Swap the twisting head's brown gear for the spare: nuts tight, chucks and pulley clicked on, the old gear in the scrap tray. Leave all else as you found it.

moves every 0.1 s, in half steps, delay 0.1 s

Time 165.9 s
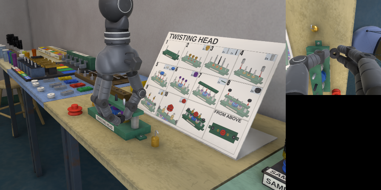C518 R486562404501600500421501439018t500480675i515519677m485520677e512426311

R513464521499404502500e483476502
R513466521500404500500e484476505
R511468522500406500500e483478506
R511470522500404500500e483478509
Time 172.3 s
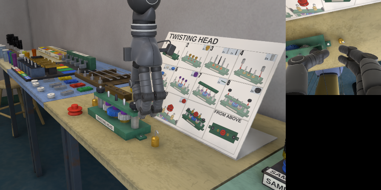C518 R500559404500600501538501408023t500478675i515523677m485524677e512425305

R466498515t500494502
R474498526t500493502
R485498535t500491503
R499498538t500489503
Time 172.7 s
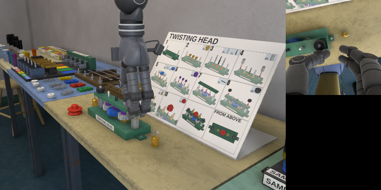C518 R493559406500600500539500408022t500481674i515525678m485525678e511425309

R512498539t500487504
R523500532t500490503
R529502521t500497501e502504513
R529500510
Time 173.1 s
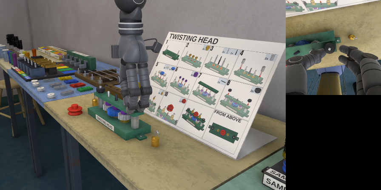C518 R494559413500600500539501408035t500467678i515525678m485525678e512425315

R527494501t500503499
R525496493t500505499
R524498486t500507498
R520498477t500509498
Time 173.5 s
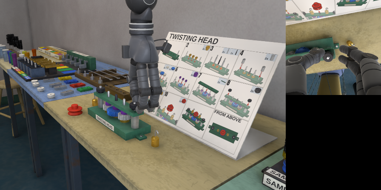C518 R500559414500600501539501408037t500465678i515525678m485525678e512425314

R512498467t500510497
R496498463t500511497
R482498462
R469498473t500505499e496496482
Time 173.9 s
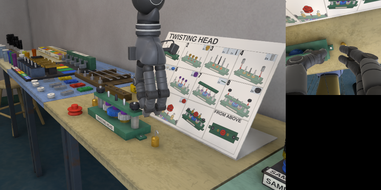C518 R504559408500600501538501407029t500473676i515525678m485525678e512426308

R462496486t500501500
R461498501t500498501
R465498513t500496501
R473498524t500495502
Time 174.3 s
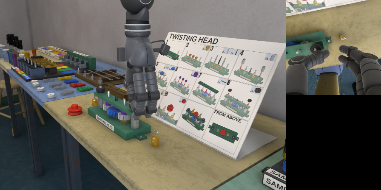C518 R497559404500600501538501408024t500478675i515525678m485525678e511425306

R482498531t500493502
R495498536t500490503
R507498541t500487504
R515498547t500485504
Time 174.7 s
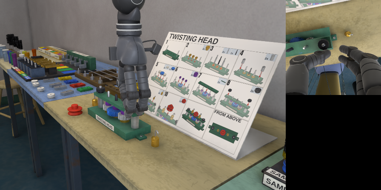C518 R492559408500600500539500408021t500482674i515525678m485525678e511425312

R523498552t500485504e499500538
R515502534t500494501e500500525
Rt500502499i500501500e501500507
Rt500506498m500501500
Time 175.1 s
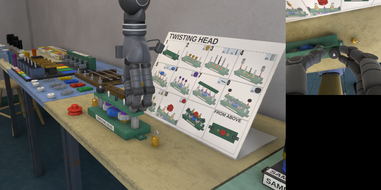C518 R495560417499600500539500408036t500466678i515525678m485525678e511424319

hold
hold
Rt500501500
R505498496
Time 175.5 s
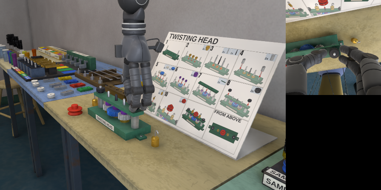C518 R495559417500600501539501408032t500472676i515526678m485526678e511424319

R518498485
R527498481
R528498486
R525500484t500504499
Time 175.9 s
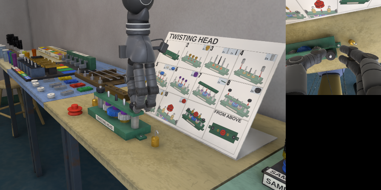C518 R498559415500600501539501408035t500469677i515526678m485526678e512425316

R522500478t500506499
R515498469t500507499
R502498464t500508499
R489498466t500507499
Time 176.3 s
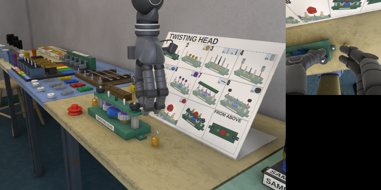C518 R503559411500600501538501408034t500469677i515526678m485526678e512426310

R476500470t500505499e497498477
R466500479
R461498487t500499500
R459498500t500498500
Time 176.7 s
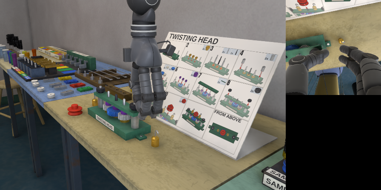C518 R500560404500600501538501408026t500477676i515526678m485526678e512425305

R457498510t500497500
R465498526t500496500
R477498537t500497501
R495498541e501498539
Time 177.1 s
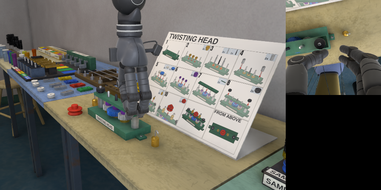C518 R492559406500600501538501408029t500474676i515526678m485526678e511424309

R514498536
R525496525
R531498515
R533498507
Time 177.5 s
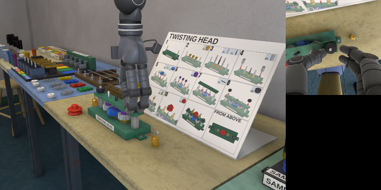C518 R494559413500600500539500408033t500470677i515526678m485526678e511424316

R534498505t500504499
R535498499t500506498
R536498488t500506498
R530498476
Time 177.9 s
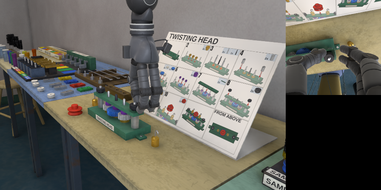C518 R501559415500600500539501408033t500471677i515526678m485526678e512425316

R516496463t500501500e498502462
R496496459t500499501e497498461
R478496462t500498501e497500469
R466498474e500500479
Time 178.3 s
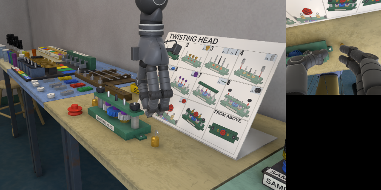C518 R505559408500600501539501408030t500474676i515526678m485526678e512426308

R460500485e498500492
R457498494
R455498502t500496501
R457498515
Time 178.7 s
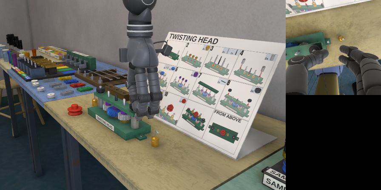C518 R498559403500600501538501408028t500476676i515526678m485526678e511425305

R465500529t500496501
R481498538
R500498541t500499500
R514498540t500501500
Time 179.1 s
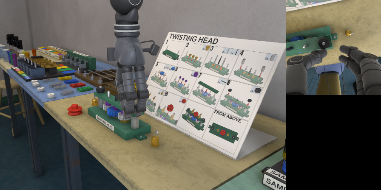C518 R491560408500600500539500408032t500471677i515526678m485526678e511424312

R519498540e502502533
R517496530
R509496517
R500498504
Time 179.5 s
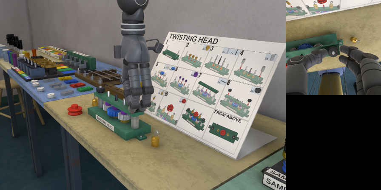C518 R495559416500600500539500408031t500472677i515526678m485526678e511424319

hold
hold
hold
R497498501500496500500
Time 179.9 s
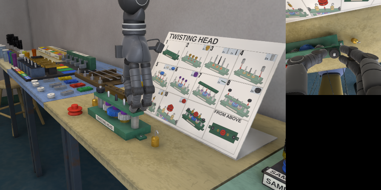C518 R495559417500600501539501408031t500472677i515526678m485526678e511424319

R497496501500492500500
R498496499500482500500
R497496501500470500500
R496498500500446500500
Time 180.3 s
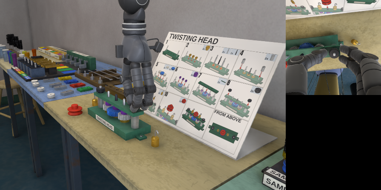C518 R495559417500600501547501412031t500472677i515526678m485526678e511424319

R496498500500424500500e488486505
R497498498498412499500
R498496499498410499500
R497496501499412502500e491488504
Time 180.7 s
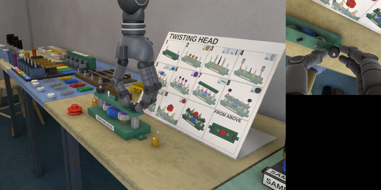C518 R495559416500600500587500450031t500472677i515526678m485526678e509421320

R498498499499412502500
R497498498499410502500
R497498498500416500500e488486505
R498498499500448500500
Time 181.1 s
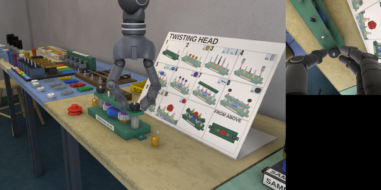C518 R495559416499600500599501512031t500472677i515526678m485526678e506418321

R497496501500482500500
hold
R499498502500500500500
hold
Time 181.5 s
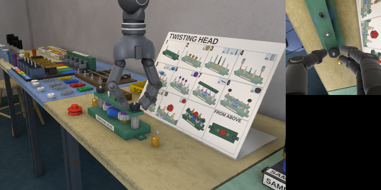C518 R495559416500600500596500527031t500472677i515526678m485526678e505416321

R497498501
Rt500505500i500496500m500496500
R497498501500504500500t500508500i500493500m500493500
R497498501500508500500t500507498i500495499m500495499
R497498501500518500500t500515494i500489496m500489496
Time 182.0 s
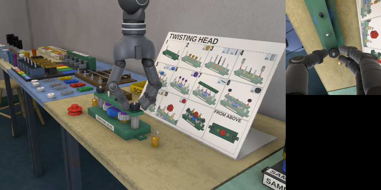C518 R495559416499600500596501526024t500476677i515523678m485523678e505416321

R497498501501530498500t500523489i500484493m500483493
R499498502501552498500t500525488i500483493m500483493
R498496503500572500500t500525489i500483494m500483494e511514497
R498496503500588500500
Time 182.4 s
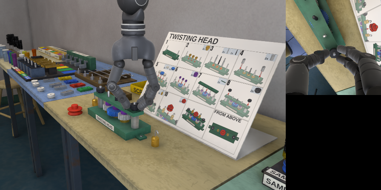C518 R494560416500600500600500504016t500480675i515518676m485519676e506418320

R501496503499598497500
R501496503501602498500e516522493
R501496503501600498500
R501496503501600498500
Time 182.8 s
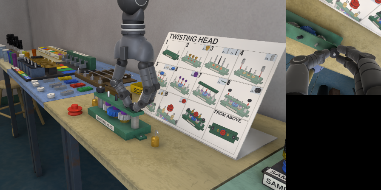C518 R494560416500600500580500441016t500480676i515518677m485519677e509421320

R501496503501600498500e515522494
R502496501501602498500
R500496500501600498500e513520493
R500496500501600498500
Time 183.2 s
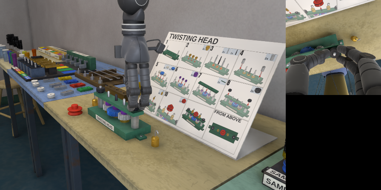C518 R495560417500600500521500402016t500480676i515518677m485519677e512425319

R500496500500602500500e513520493
R500496500500600500500
R500496500501600498500
R498496499501600498500e513518493
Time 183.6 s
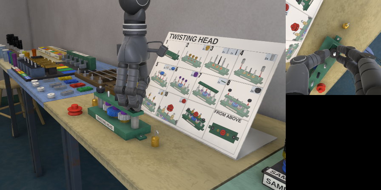C518 R495560417500600500450500413016t500480675i515519677m485519677e514429318

R498496499501600498500
R498496499501600498500
R498496499501588498500e509518496
R497496501500570500500
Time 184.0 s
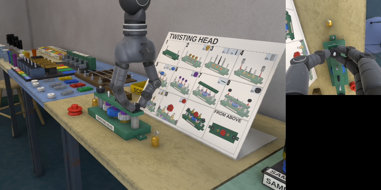C518 R496560416500600500405500468016t500480676i515519677m485519677e517433316

R497496501498556499500
R497496501499552497500
R497496501501550498500e504508498
R497496501501550498500
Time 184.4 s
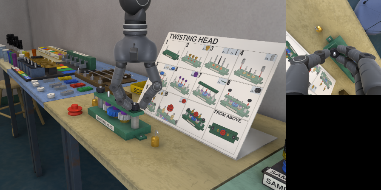C518 R496560416500600500401500514016t500480676i515519677m485519677e518435316

R497496501500552500500
R497496501500552500500
R497496501501552498500e504510498
R497496501499552497500
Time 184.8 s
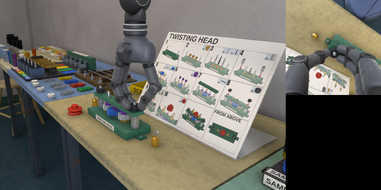C518 R496560416500600500413500549016t500480676i515519677m485519677e519437315

R496496502498552499500
R496496502500552500500e505508496
R497496501501552498500
R497496501501552498500
